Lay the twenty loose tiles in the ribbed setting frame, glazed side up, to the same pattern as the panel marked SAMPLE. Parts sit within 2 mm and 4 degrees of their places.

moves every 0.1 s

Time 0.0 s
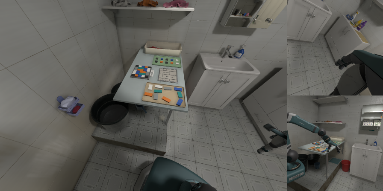C548 R632612284500600501591500542096t515488623i521606624m504606625e532531232

hold
B500500498
B500500492
B500500483
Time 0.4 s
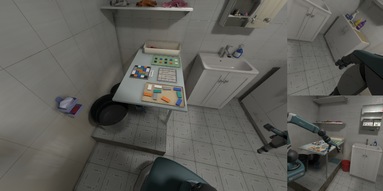C548 R632612284500600501591500542096t515488623i521606624m504606625e532531232

B500500474
B500500467
B500500460
R501500499 B500500452
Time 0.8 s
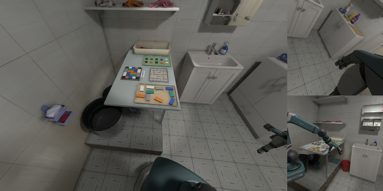C548 R632612284500600501591500542096t515488623i521606624m504606625e532531232

B500500445
B500500439
B500500434
B500500429
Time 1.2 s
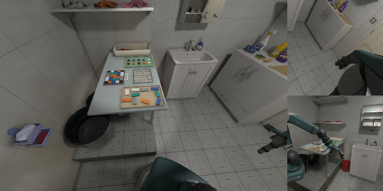C548 R632612284500600500591500542096t515488623i521606624m504606625e532531232

B500500425
B500500421
B500500419
B500500418
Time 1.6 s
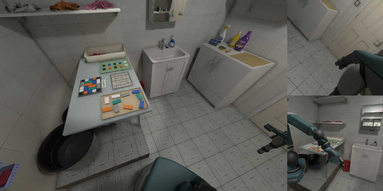C548 R632612284500600500591500542096t515488623i521606624m504606625e532531232

B500500417
R500500499 B500500416
B500500417
B500500419
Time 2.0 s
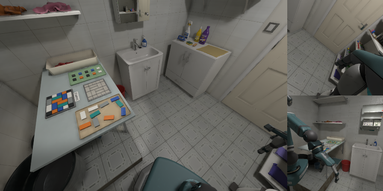C548 R632612284500600500591500542096t515488623i521606624m504606625e532531232

B500500421
B500500424
B500500429
B500500434
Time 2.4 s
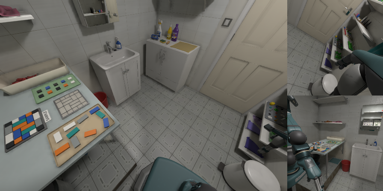C548 R632612284500600500591500542096t515488623i521606624m504606625e532531232

B500500440
R500500500 B500500446
B500500452
B500500459
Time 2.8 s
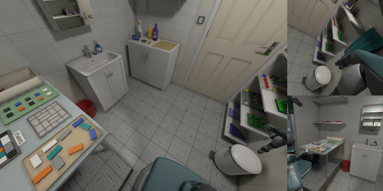C548 R632612284500600501591500542096t515488623i521606624m504606625e532531232

R500500500 B500500467
B500500475
B500500483
R500500501 B500500492
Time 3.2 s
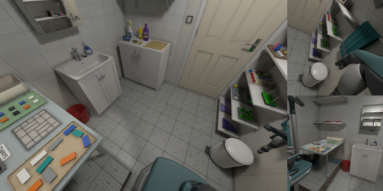C548 R632612284500600501591500542096t515488623i521606624m504606625e532531232

B501500499
B505500505
B511500510
B517500516
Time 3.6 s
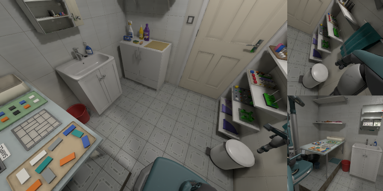C548 R632612284500600501591500542096t515488623i521606624m504606625e532531232

B522500521
R500500500 B527501525
B531501530
B536501533
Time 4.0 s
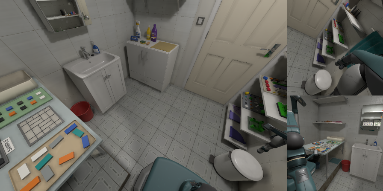C548 R632612284500600501591500542096t515488623i521606624m504606625e532531231

B541501537
R500500501 B546502542
B551502547
B554502549
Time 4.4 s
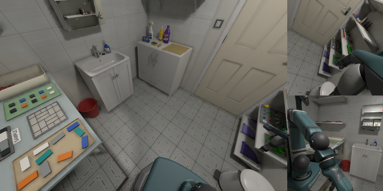C548 R632612284500600501591500542096t515488623i521606624m504606625e531531230

B558503552
B561503556
B564503557
B566504560
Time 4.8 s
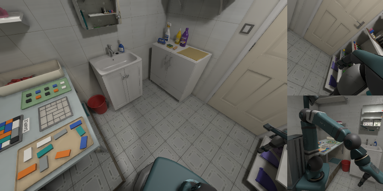C548 R632612284500600501591500542096t515488623i521606624m504606625e531531229

B569504563
B571504564
B573505565
B574505567
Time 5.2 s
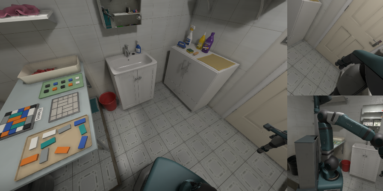C548 R632612284500600501591500542096t515488623i521606624m504606625e530531229

B575505566
B575505567
B575505567
B574505566
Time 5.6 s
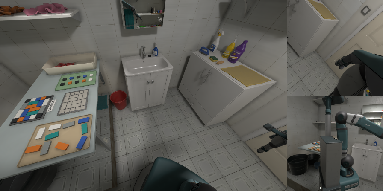C548 R632612284500600501591500542096t515488623i521606624m504606625e530531229

B574505566
B573505565
B571505563
B569505562
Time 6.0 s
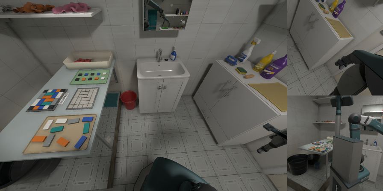C548 R632612284500600501591500542096t515488623i521606624m504606625e530531229

B566504559
B564504556
B561504554
B558504551
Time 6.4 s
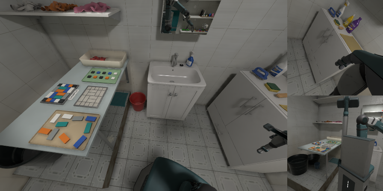C548 R632612284500600501591500542096t515488623i521606624m504606625e531531229

B554503547
B549503543
B545503539
B541502534
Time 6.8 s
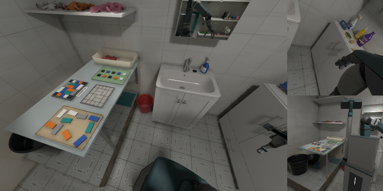C548 R632612284500600501591500542096t515488623i521606624m504606625e531531230

B537502529
B532501525
B527501520
B521501515
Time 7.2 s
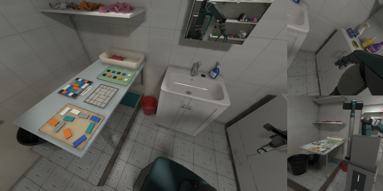C548 R632612284500600501591500542096t515488623i521606624m504606625e532531231

R500500499 B516501511
B511501507
hold
B502501503
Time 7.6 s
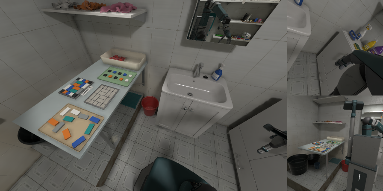C548 R632612284500600500591500542096t515488623i521606624m504606625e532531232

B504501510
B509501518
B514501524
B518501529
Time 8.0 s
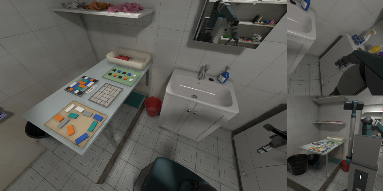C548 R632612284500600501591500542096t515488623i521606624m504606625e532531231

B522501534
R500500501 B526501540
B530502546
B534502552
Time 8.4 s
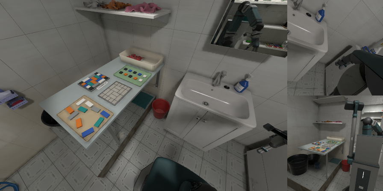C548 R632612284500600501591500542096t515488623i521606624m504606625e532531231

B537502556
R500500501 B539502561
B542502567
B544503572
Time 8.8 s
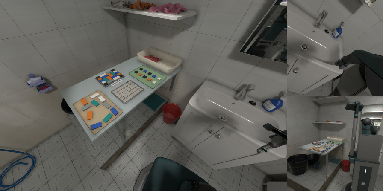C548 R632612284500600501591500542096t515488623i521606624m504606625e531531230

B546503576
B547503577
B548503578
B548503581
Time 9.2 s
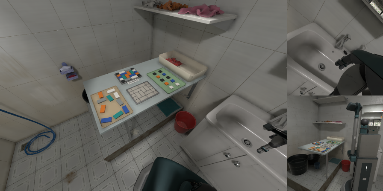C548 R632612284500600501591500542096t515488623i521606624m504606625e531531230

B548503582
B547503581
B547503580
B546503578
